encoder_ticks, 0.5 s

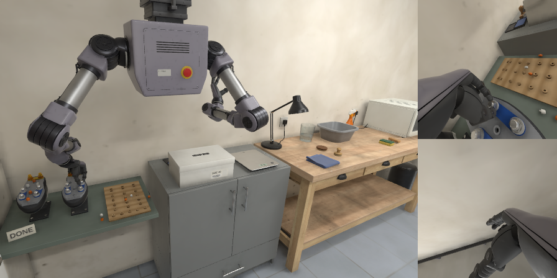R joints -47 18 140 42 64 -153, 237 -423 664, 2 -73 68, 82 40 41, 96, tips 15 -12 123, 26 105 124, 5 106 125, -16 106 122, -40 102 103. L joints -37 35 106 54 -34 -37, 248 382 189, 0 0 -100, -86 52 0, 6, tips 16 -31 125, 22 -60 126, 5 -45 63, -12 -42 56, -28 -39 51. Torso joints 755. Base. Camera -971 302 813, 83 -43 -34, -45 -89 3
1519,2249,3635,2525,2777,313,96,15,-12,123,26,105,124,5,106,125,-16,106,122,-40,102,103,1628,2450,3251,2658,1666,1626,6,16,-31,125,22,-60,126,5,-45,63,-12,-42,56,-28,-39,51,755,0,0,2048

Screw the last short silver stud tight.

1519,2249,3635,2525,2777,312,96,15,-12,123,26,105,124,5,106,125,-16,106,122,-40,102,103,1613,2247,3223,1964,1695,2443,13,16,-27,125,22,-64,125,5,-45,63,-12,-41,56,-28,-39,51,755,0,0,2048
